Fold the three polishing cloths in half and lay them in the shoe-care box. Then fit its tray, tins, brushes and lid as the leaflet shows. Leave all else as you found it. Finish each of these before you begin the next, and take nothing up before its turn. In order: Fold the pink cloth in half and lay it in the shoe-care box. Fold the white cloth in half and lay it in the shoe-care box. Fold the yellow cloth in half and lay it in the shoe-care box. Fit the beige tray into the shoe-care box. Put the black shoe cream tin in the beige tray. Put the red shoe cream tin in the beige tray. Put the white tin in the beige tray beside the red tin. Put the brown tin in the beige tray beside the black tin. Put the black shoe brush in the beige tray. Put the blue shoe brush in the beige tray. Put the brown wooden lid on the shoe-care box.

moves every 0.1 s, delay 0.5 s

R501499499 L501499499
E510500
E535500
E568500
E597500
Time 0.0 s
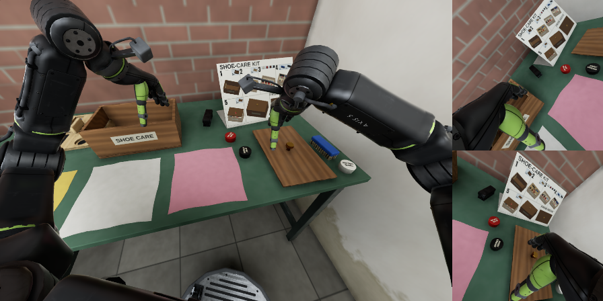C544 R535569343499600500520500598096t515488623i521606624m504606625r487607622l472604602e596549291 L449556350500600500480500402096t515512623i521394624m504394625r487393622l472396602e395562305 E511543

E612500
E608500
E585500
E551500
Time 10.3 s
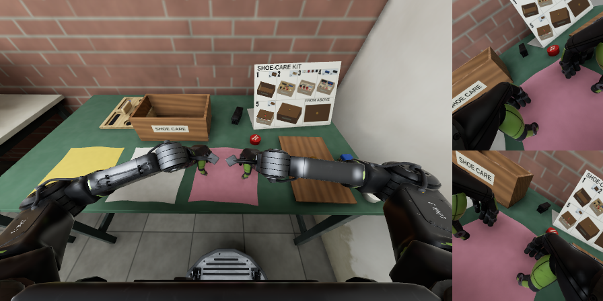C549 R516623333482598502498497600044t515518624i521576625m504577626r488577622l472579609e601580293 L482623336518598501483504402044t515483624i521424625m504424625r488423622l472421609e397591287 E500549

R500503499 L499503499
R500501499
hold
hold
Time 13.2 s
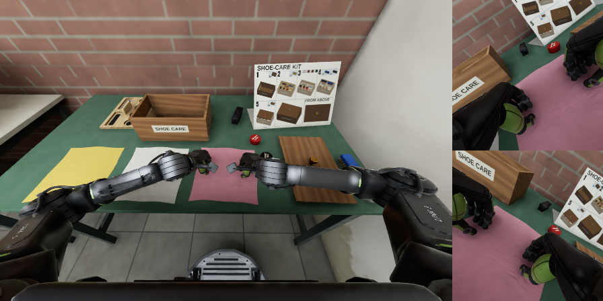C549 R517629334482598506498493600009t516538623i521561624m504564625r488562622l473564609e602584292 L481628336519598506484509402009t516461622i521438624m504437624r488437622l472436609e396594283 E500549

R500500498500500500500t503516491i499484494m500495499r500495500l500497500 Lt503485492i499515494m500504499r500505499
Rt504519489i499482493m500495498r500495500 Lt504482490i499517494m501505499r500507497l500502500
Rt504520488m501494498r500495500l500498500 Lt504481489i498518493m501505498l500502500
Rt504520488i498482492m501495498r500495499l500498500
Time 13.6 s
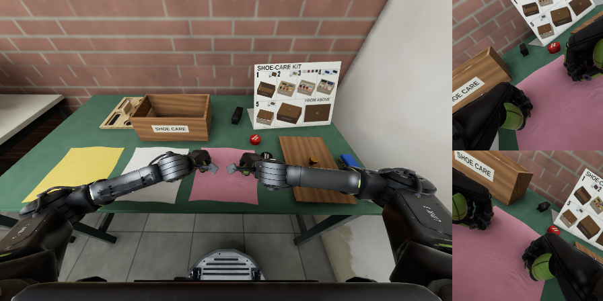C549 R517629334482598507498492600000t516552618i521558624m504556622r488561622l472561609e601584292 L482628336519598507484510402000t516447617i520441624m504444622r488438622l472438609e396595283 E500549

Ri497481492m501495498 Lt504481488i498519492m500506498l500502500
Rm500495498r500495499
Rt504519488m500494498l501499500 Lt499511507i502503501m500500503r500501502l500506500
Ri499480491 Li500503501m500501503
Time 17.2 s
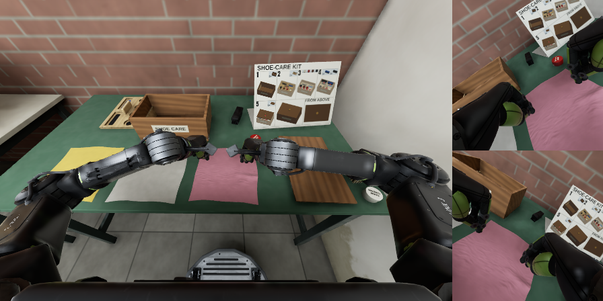C549 R517609334482598508498491600000t516558618i523550624m506549624r488550622l472553609e601575296 L481609336519598506484509402000t513447621i521452624m504446625r488449622l473447610e397586290 E500549

R500509499t502511493i497488494m498495497r500502500l500502500 L500508499499500500500t506482489i498512494m501508496r500498500l500499500
R500514499499500500500t500485503i498505499m498510500r500511500l498511500 L500514500498500500500t503509501i500493500m500493500r500492499l499488500
R500516500498500500500t499479505i498507501m498509501r500507500l501506500 L500516500498501500500t502515503i500491501m500497500r500494500l500495500
R500517500t500471506i497520502m499520502r500517500l500515500 L500518500t503526504i501485501m500485501r500485500l500485500
R500518499498499500500t500475508i499512503m500511503r500504500l501504500 L500518499498500501500t503517504i500489502m500497500r500495500l501497500
R500518499t501465509i501521503m500516503r500509500l500512500 L500518499t502520502i500483501m500487500r500486500l500488500
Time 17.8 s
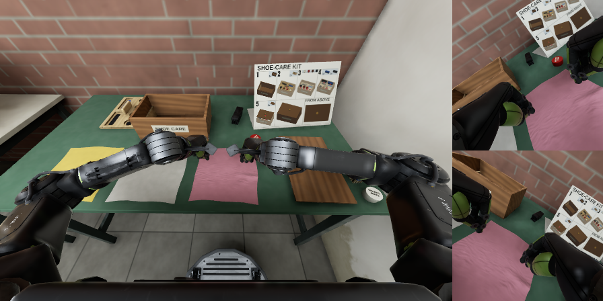C549 R517610334482598508498492600000t516558618i523550624m506549624r488550622l472553609e601575296 L481610336519598506484509402000t513447621i521452624m504446625r488449622l473447610e397587290 E500549

R500517499498500500500t501472509i500513503m500510503r500501500l501502499 L500517500499500500500t500505500i500494500m500498500r500497500l500497499
R500513499t501462509i499523503m500518503r500514500l501512500 L500513499499500500500t500515500i500485500m500486500r500488500l501488500
R500508499t500471501i498524500m500525500r500521500l500518500 L500509499499500500500t500522500i500478500m500482501r500481500l500481499
R500506499t500465500i499532500m500532500r500533500l499525497 L500506499t500532500i500469500m500472501r500468500l499474496
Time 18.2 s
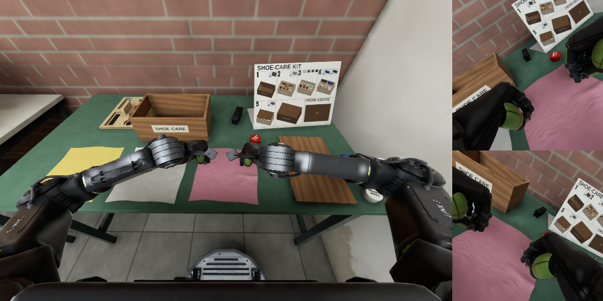C549 R517617334482598505498495600000t514556616i522551623m504552622r488561622l472562610e601578294 L481617336519598503483506402003t513460623i521444625m504440625r487441622l472438610e396589288 E500549

R500505499t500475500i500522500m500525500l500518495 L500505499i500479500m500478500l500480495
R500504500t500485499m500514500r500514499l500511495 L500505499t500514499m500485499r500485499
R500503500i500504499l500507497 L500504499i500496499l501495498
R500502499 Lm500497499l500497499
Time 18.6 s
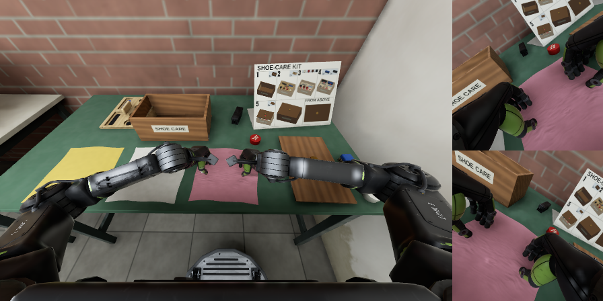C549 R517624334482598502498497600027t515527624i522569626m504568625r488569622l473572609e601581293 L481624336518598501483504401031t515476624i521430626m504430626r487430622l472428609e397592286 E500549

hold
hold
hold
R500501499 L500500499
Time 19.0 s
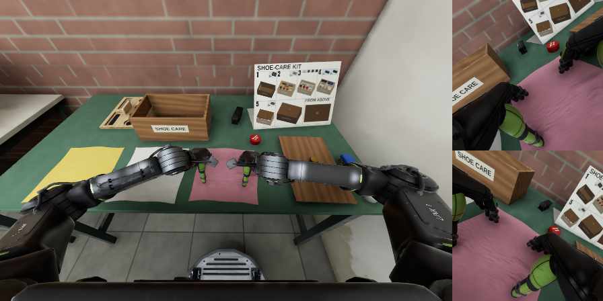C549 R517627334482598502498497600092t515493624i521600626m504600626r488602622l473596607e601582293 L481627336518598500483503401092t515508624i521400626m504401626r487399622l472401605e397593285 E500549

R500503499 L500501499
hold
L500500500
R500500499
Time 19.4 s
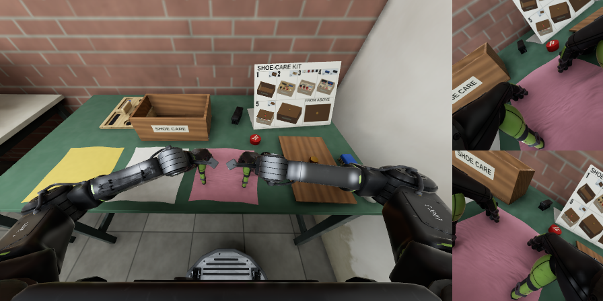C549 R517628334482598502498497600096t515491624i521602625m504602626r487603622l472600605e601583292 L481628336518598500483503401096t515509624i522397625m504398625r487397621l472398604e397594285 E500549

Rm501501499
Rt500502500i500498500r500497500l500499500 Lt500498500i499502500r500503500l500501501
Rt500507502i500495501m500499500r500494500l500497502 Lt500493502i499504501m500502500r500507500l500505503
Rt500515503i500492502m500496501r500494500 Lt500487503i499507502m500504501
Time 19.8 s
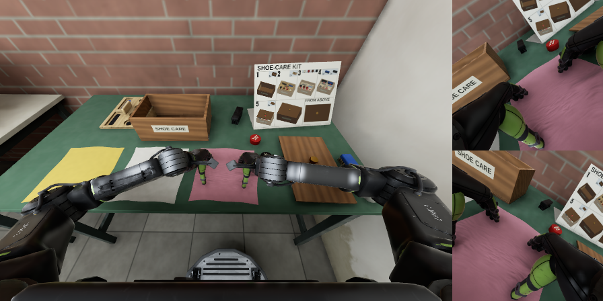C549 R517628334482598503498497600096t515491624i521602625m504602626r487603622l472600605e601583292 L481628336518598500483503401096t515509624i522397625m504398625r487397621l472398604e397594285 E500549

Rt501526503i500487502m500492501r500496500l500499501 Lt500477503i500511502m500507501
Rt501534501i499484502m500490501 Lt501467501i500515502m500509500
Rt501538497i499483500m500489500r500499500 Lt502457497i500519501m500510500r500501500
Rt501534494i499486499m500491499r500497500l500499501 Lt502466496i500513500m500508500r500502500l500502501
Rt501523493i500490498m500493499r500495500l500498501 Lt501482496i500507499m500505500r500505500l500504502
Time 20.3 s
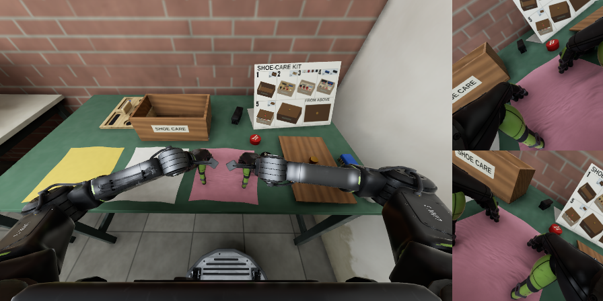C549 R517629334482598502498497600094t515492624i521600625m504602625r488600622l473597606e601583292 L481628336518598500483503401094t515508624i521400625m504398625r487400621l472400605e397594285 E500549

Rt499483500i501500498m500486500r500483500l499486502 Lt498526499i500493497m500503499r500509500l500508503
Rt498465503i501514499m499499501r500496500l500496501 Lt498536501i500484498m500495500r500501500l500501500
Rt498478502i501505499m499490500r500491500l500495501 Lt499515500i500500498m500509500r500512500l500508501
R500501497500500500500t500481500i500512500m499504500r500507500l501505500 Lt499517499i500495499m500498500r500499500l500498499
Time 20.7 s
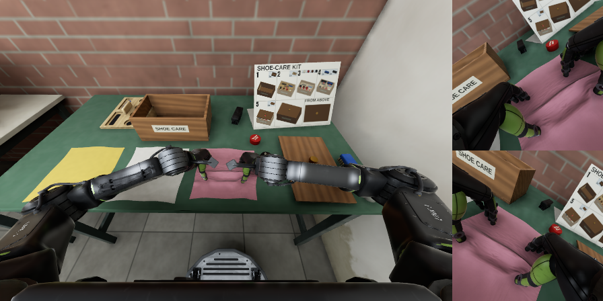C549 R517628334482598502497498600052t516520627i520582628m504592626r488596622l473595607e601583293 L481628336518598500483503401056t516483627i521416628m504408626r487404621l472403606e397594286 E500549

R500501498t500490499i500504500m500501500r500503500l500502500 L500500498501500500500i500499500m500499500r500499500l501502501
Rt500489500i500506500m500505500r500505500l500503499 Lt499513500r500495500
Rt500493500i500499500m500502500r500499500l500499500 Lt499507500i500501500m500501500r500501500l500501501
Rm500502500l500499500 Lt500504500
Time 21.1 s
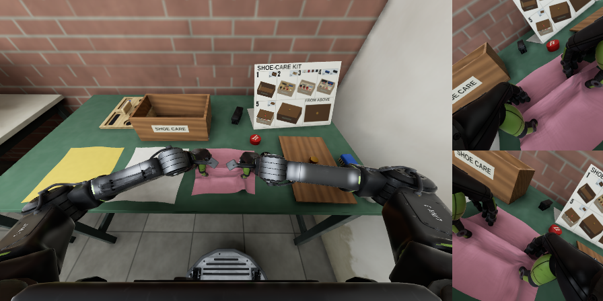C549 R517628334482598503498497600044t515522625i521578626m504584626r488584622l472585609e601583292 L482628336518598501483504401053t516482624i521416626m504412625r487411621l472410609e397594285 E500549

Rt500502500i500497500m500499500r500497500l500497500 Lt500498500i500503500m500504500r500504500l500502500
R500500499501500500500t500511500i500496500m500497500r500494500l500494500 Lt500495500
Rt501524498i500490500m500493500 Lt500490501i500505500r500506500l500506500
Rt502534495i500485499m500491499r500495500l500497500 L500500499t501478499i500510499m500505499r500506500
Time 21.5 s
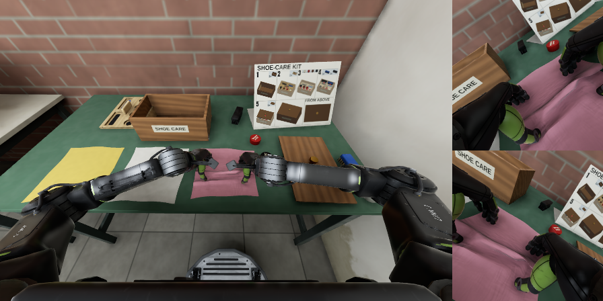C549 R517628334482598503498497600064t515507624i521587626m504584625r488588622l472590609e601583292 L482628336518598501483504401068t515495624i521412626m504412625r487411622l473411609e397594285 E500549

R501501500t500496500i500502500m500502500r500502500l500502500 Lt502469496i500515498m500508498l500504500
Rm500506500 Lt501474497i500511499m500507499r500504500l500503500
Rm500508501 Lt499512501i500491501m500496501r500495500l500496500
R500500498t499487500m500504500l500502500
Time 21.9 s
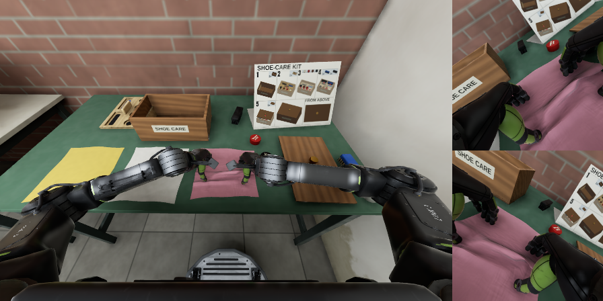C549 R517628334482598503497496600063t515506625i521585626m504584625r488585622l473586609e601583292 L481628336518598501483504401066t515496624i521415626m504415625r487414622l473413610e397594285 E500549

Rt499489500m501500500 Lm500493501r500493500
Rt499490500m500499500 Lt499514500r500498500l500498500
Rt499492500 Lt499512500
Lt499511499r500501500
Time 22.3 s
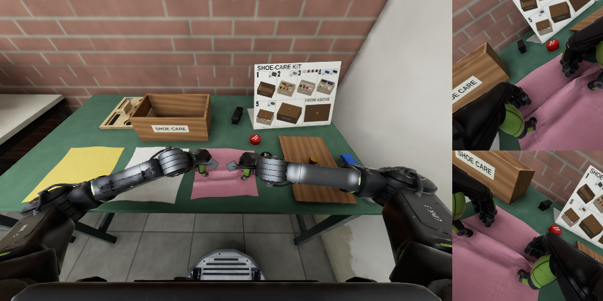C549 R517628334482598504498496600046t516520624i521581626m504582625r488583622l472585609e601583292 L481628336518598501483504401028t516469622i521429624m504422624r487421622l472419609e397594285 E500549

Rt499494500
Lt499507499
hold
L500500499501500500500
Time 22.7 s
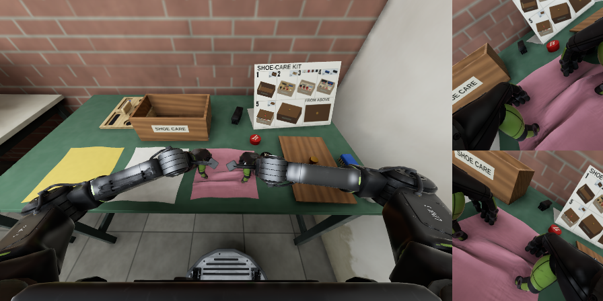C549 R517628334482598504498496600059t516511624i521584626m504585625r488584622l472587609e601583292 L481628336518598501483504401055t515486625i521416626m504416625r487414622l472413609e397594284 E500549

R500500498502500500500 L500500498502500500500t500503500
R500499497504500500500t499497500 L500500498504500500500t500502501
R500499497 L500500498t500501501
Rt499498499 Lt500500501
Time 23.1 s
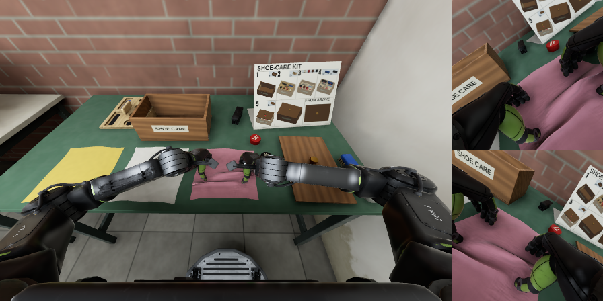C549 R517628334482598504498496600061t515508625i521584626m504585625r488584622l472587609e601583292 L482628336518598501483504401063t515493624i521416626m504415625r487415622l472413610e397594284 E500549

hold
Rt500502500i500499500m500499500r500495500l500494500 Lt500497500i500502500m500502500r500502500l500502500
Rt501514500i500493500m500495500r500494500l500493500
Rt502524498i500487499m500492499 Lm500502500
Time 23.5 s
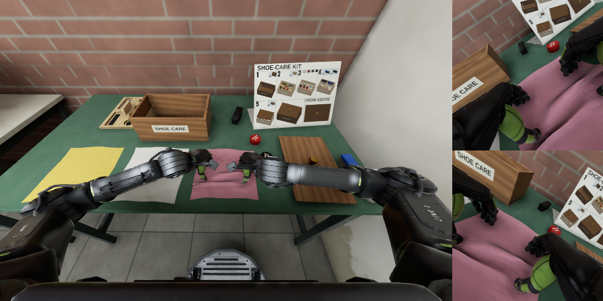C549 R517628334482598506498493600062t515507625i521584626m504585625r488584622l472587609e602583292 L482628336518598504483507402064t515494624i521416626m504415625r487415622l472413610e396594284 E500549

Rt502526497i500487499m500492499r500496500l500497500 Lt500500499r500503500l500503500
Rt499493500i500505500m500502500r500504500l500504500 Lt501493500i500504500m500502500r500506500l500506500
Rl501504500 Lt501483499i500509499m500505499
Rt499483502l500504500 Lt501475498i500512499m500507499r500505500l500504500
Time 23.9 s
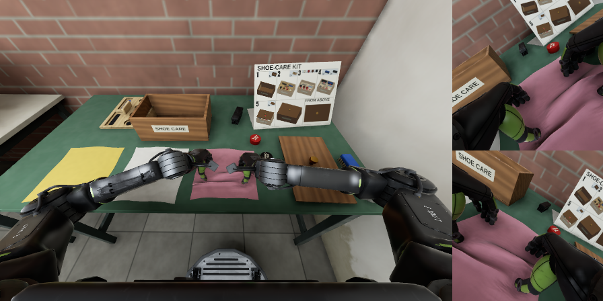C549 R517628334482598507498493600061t515508624i521583626m504584625r488582622l472583609e602584292 L482628336518598504483507402061t515493625i521417626m504416625r487416622l472414610e396594284 E500549

Rt500491501l500502500 Lt500497500i500496500m500498500r500495500l500495500
Rt500494500 Lt499508501m500496501
Rt500495500 Lt499514501r500495500
Rt500495500 L500500498t499513500
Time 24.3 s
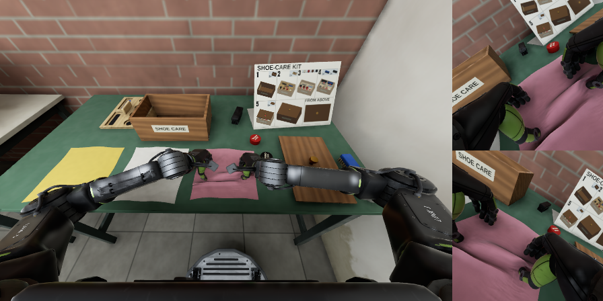C549 R517628334482598507498493600040t516523623i521576625m504579625r488580622l472582609e602584292 L482628336518598504483507402058t515492624i521420626m504418625r487421622l472419610e396594284 E500549

Lt499513500
Lt499512500
hold
Rt500502500i500498500m500499500r500494500l500494500 Lt500498500i500501500m500501500r500506500l500506500
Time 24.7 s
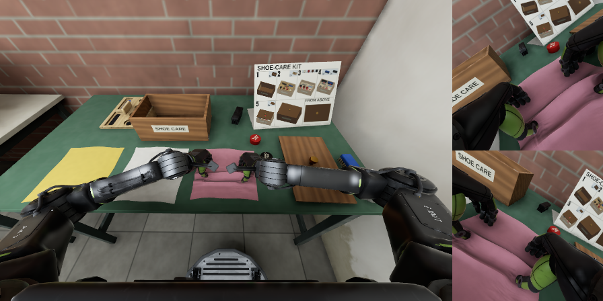C549 R517628334482598507498493600054t515513624i521582625m504582625r488583622l472585609e601584292 L482628336519598505483508402047t516480624i521419625m504418625r487418622l472416610e396594284 E500549

Rt500509500i500495500m500498500 Lt500490500i500504500m500503500
Rt501517498i500492499m500496499l500495500 Lt500497500i500502500m500501500
Rt501519497i500491499m500495499r500497500l500497500 Lt501489499i500506499m500504499r500503500l500503499
Rt500494500i500503500m500501500r500504500l500504500 Lt500501500i500499500m500500499r500496500l500496500
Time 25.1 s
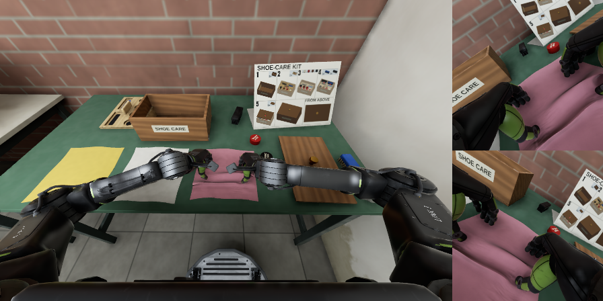C549 R517628334482598507498493600056t515511624i521582625m504582625r488583622l472585609e602584292 L482628336519598505483508402056t515489624i521418625m504418626r487417622l472415610e396594284 E500549

Rm500502501 Lm500499500
Rt499489502i500505501m500501501r500502500l500502500 Lt500501500i501499500m500500501r500498500l500498500
hold
R500499499t499501500i500497500m500496500r500496500l500496500 Lt500497500i500503500m500504500r500503500l501503500
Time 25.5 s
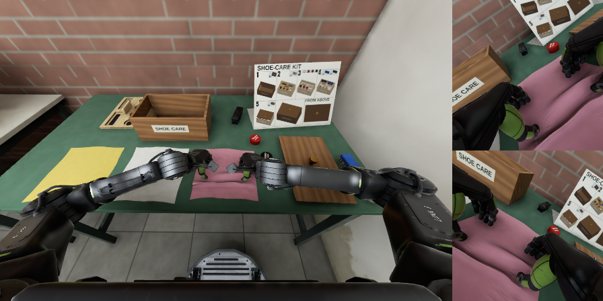C549 R517628334482598507498493600040t516523624i521575625m504579625r488577622l472579609e602584292 L482628336518598504483508402051t515486625i521421625m504420626r487423622l472421610e396594284 E500549

Rt500506500m500499500r500494499l500494500 Lt500492499i500503500m500502499r500506500l500505500
Rt499500500m500498500r500498499l500498500 Lt501482497i499508499m500504498
Rt500499500 Lt501475495i500511498m500505499r500504500l500504500
Rr500502500 Lt499504501i500499501m500500501r500498500l500498500
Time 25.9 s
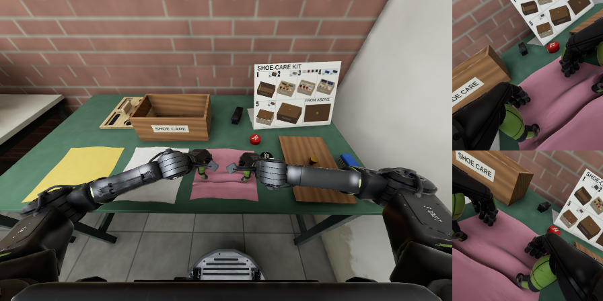C549 R517628334482598507498493600048t516516624i521579626m504579625r488580622l472582609e602584292 L482628336518598504483508402050t515486624i521421625m504420626r487420622l472419610e396594284 E500549

hold
Li500493501
Rt500498500 Lt500509501m500499500
Lt500508501
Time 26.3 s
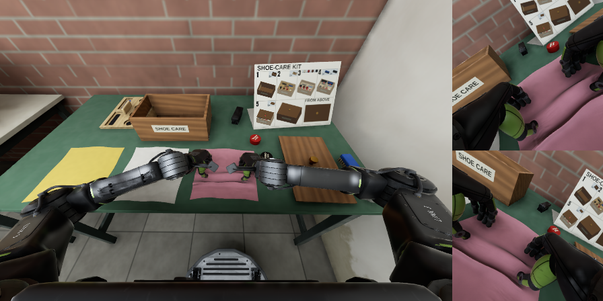C549 R517628334482598507498493600042t515519624i521577625m504577625r488576621l472577609e602584292 L482628336518598504483508402033t516474623i521427625m504424624r487426622l472424609e396594284 E500549

hold
Lt500507501
Lt500507500
R500500499 Lt500507500
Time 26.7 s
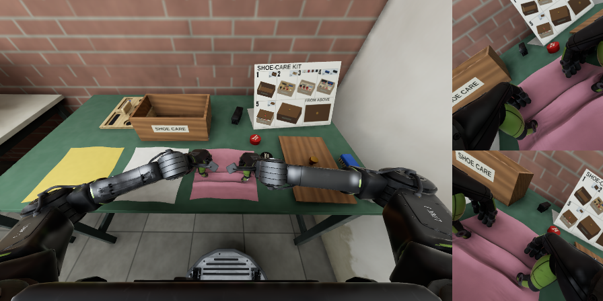C549 R517628334482598507498493600044t515518624i521577625m504576625r488577621l472578609e602584292 L482628336518598505483508402039t515478624i521424625m504424626r487424622l472422609e396594284 E500549

hold
Lt499506500
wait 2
R500500499t500503500i500498500m500499500r500494500l500495500 L500501499499500500500t500498500i500501500m500501500r500505500l500505500
R500500499499500500500t500511498i500494499m500497499 Lt500488499i500506499m500503499
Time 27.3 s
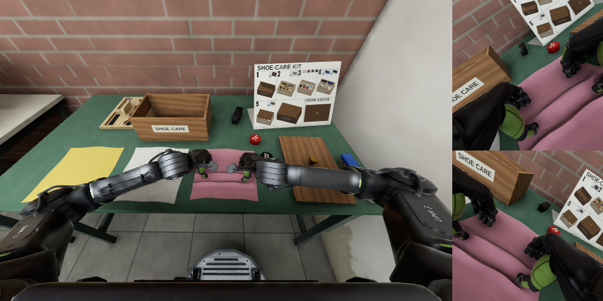C549 R517628334482598507498493600044t515517624i521577625m504576625r488577621l472578609e602584292 L482628336518598505483508402045t515483624i521424625m504424625r487423622l472422609e396594284 E500549

Rt501523495i500488498m500494499l500495500 Lt501476495i500512498m500507498
Rt502526493i499486497m500492498r500497500l501497500 Lt502471493i500514497m500508498r500503500l500503500
R500500500501500500500t503528490i499484496m500490498r500496500l501496500 Lt503470489i499517496m500511498r500505500l500504500
R500499499t499488504i500503502m500498501r500498500l500498500 L500499499501500500500t499512504i500497502m500501502r500502500l501502500
R500499498501500500500t498486506i501506503m500502502r500495500l500495500 Lt498514506i500494503m500498502r500505500l501505500
R500498499501501500500t499491504i501502501m500501501r500494500l500494500 L500499499502499499500t499507504i500499501m500499501r500505500l500506500
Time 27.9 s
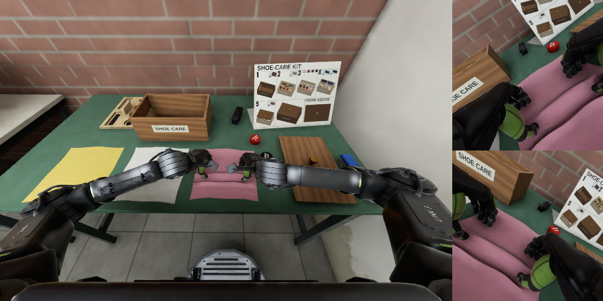C549 R517628334482598506498494600040t515520624i521574625m504575625r488573621l472575609e602584292 L482628336518598504483507402042t515482624i521425625m504425625r487427622l472425609e396594284 E500549

R500499499501501500500t499493502i500501500m500499500r500499500l500499500 Lt501491498i500506499m500503499r500505500
R500499499501500500500m500498500 L500499499501500500500t501492498i500505499m500503499r500503500
R500499499501500500500i500502501 Lt500499500i500501500m500501500r500503500l500502500
Rt500497501 Lt499504502i500498501r500503500l500502500
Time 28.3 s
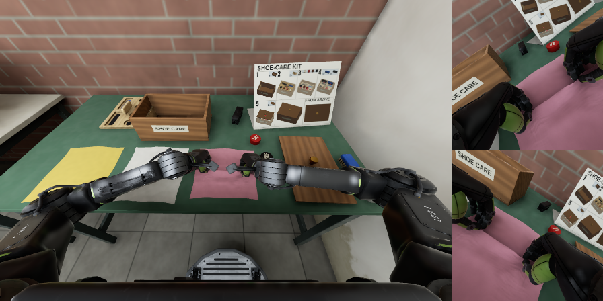C549 R517629334482598506498493600003t517545618i520561623m504566623r488568621l473570609e602584291 L482628336518598504483507402001t517454617i520440623m504435623r487432622l472429609e396594284 E500549

Rt500497501 Lt499506502i500497501
Ll500502500
Lt500503501r500501500
Lt500503501
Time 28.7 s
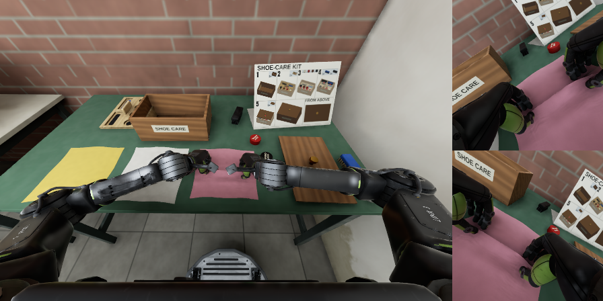C549 R517628334482598508498492600021t515530624i521565625m504567625r488566621l472568609e601584291 L482628336519598506484509402007t516459621i521440624m504435624r487436622l472435610e396595283 E500549

R500500499t500497500 Lm500500501
R500500500t500496500 L500500500
R500500501t500498500i500499500m500499500r500499500l500499500 L500500501t500503501
R500500502t500503500i500498500r500495500l500495500 L500500501i500499501l501499500
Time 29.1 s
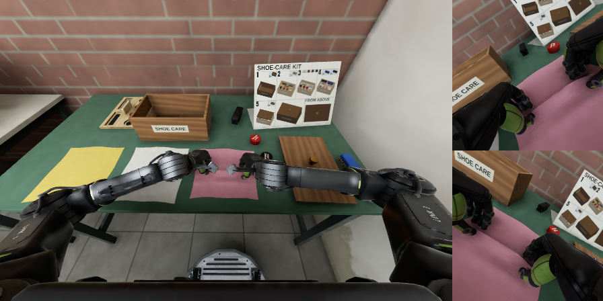C549 R517628334482598508499491600023t515529624i521566625m504566625r488567621l472569609e601584291 L482628336519598506484509402014t515464623i521437625m504434624r487439622l472437609e396595283 E500549

R500500503t501509499i500496499m500499500 L500500501t499504501m500501500r500498500l501497500
R500500504501500500500t501514496i500494498m500498499r500496500 L500501502501500500500r500496500l500496500
R500500504t501516496i500493498m500497499r500498500l500498500 L500501502t499502501i500502500m500503500r500498500l500498500
R500500503502500500500t501509497m500497499r500498500l500498500 L500501501501499500500e499499500
R500499503t499491503i500504502m500501501r500499500l500499500 L500501502502499500500t499498500i500503500m500503500r500502500l500502500e499499500
R499499501502500501500t499491504i500502502m500498501 L500502501502500500500t500495498i500503499m500501499r500506500l500506500
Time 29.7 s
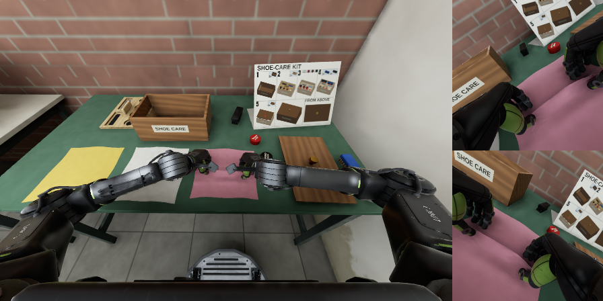C549 R517628334482598508498491600023t515527624i521565625m504566625r488565621l472567609e601584292 L482628337519598506484509402016t516466624i521437625m504434625r487440622l472438609e396595284 E500549

R499498500503501501500t499495502i500502501m500501501r500499500l500499500 L499502500502500499500t500488497i500505499m500502499r500506500l500506500
R500499499t501508498i500495499m500498500r500498500l500498500 L499502499502500499500t501484496i500507498m500503499l500505500
Rt502516494i499492497m500496498r500497500l500497500 L500501499502500500500t501483495i500508498m500504499
Rt501514495 Lr500501500
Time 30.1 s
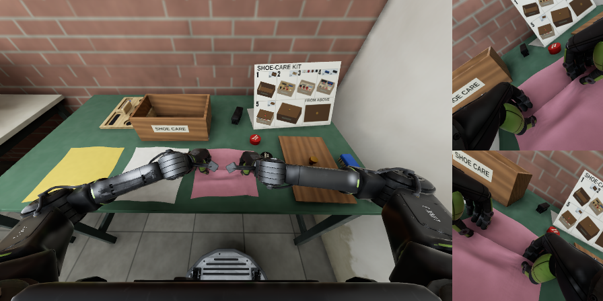C549 R517629336482598510498490599003t516543621i521558623m504563624r488561621l472563609e601584292 L482628338519598507484510402017t516470625i521437626m504437625r487437622l472435609e396595284 E500549

Rt499492503i500503502m500499501 Li500504498m500503499r500502500l500501500
Rt500497501i500500501m500501501r500499500l501499500 Lt501494498i500505498l500502500
Rt501504499i500496499m500499500r500499500
Rt501513496i500492497m500496499r500498500l500498500 L500500499t501494498
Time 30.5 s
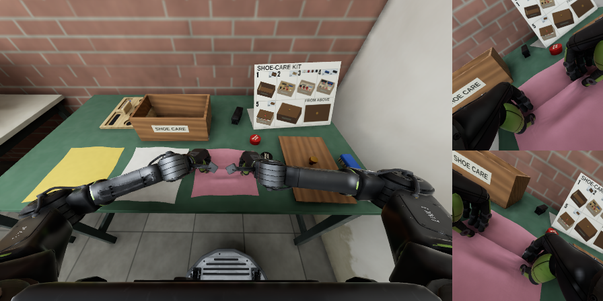C549 R517629337481597513499487599010t515537623i521560625m504563625r488560621l472562609e601585291 L481628338520598510485513402005t516461623i521443625m504439624r487443622l472441610e396595283 E500549

Rt501511496r500498500l500498500 Li499506498m500501500r500503499
Lt501494497
Rt501510496i500493498m500497499r500498500l500498500 Ll500501500
Rl500499500 Lt501493497m500501500
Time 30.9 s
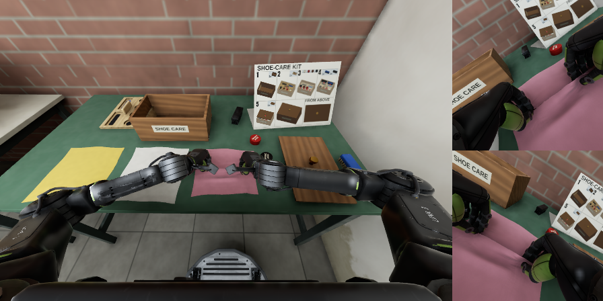C549 R517629337482597513499487599005t515539623i521559625m504560625r488557621l472559609e601585291 L482628338520597511485514402000t516454621i521445624m504443623r487444622l472443610e396595283 E500549

hold
Ri499492497
Rl500499500 Li500507498
Rr500498500
hold
Lr500503500
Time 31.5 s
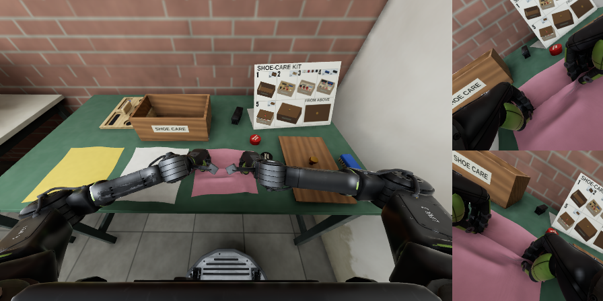C549 R517628337482597513499487599000t516543622i521557625m504558624r488555622l472556609e601585291 L482628338520597511485514402000t516454621i520444624m504445623r487444622l472445610e396595283 E500549

Lm500501500
L500497499500501501500t501496498i500506498m500500501r500502500
L500494500501504503500t500504501i500501499m500497501r501498499l500496500
L501492501500505503500t499516503i500491500m500489501r501489500l500492500
Rt501511496 L501493501t499512503i500493501m500494501r500494500
L500495501497501501500t500519502i500484501m500487501r500488500l500487500
L500498501496500501500t500514501m500490501r500491499
Ri500491497m501497499 L501501501497500500500r500490500l501491500
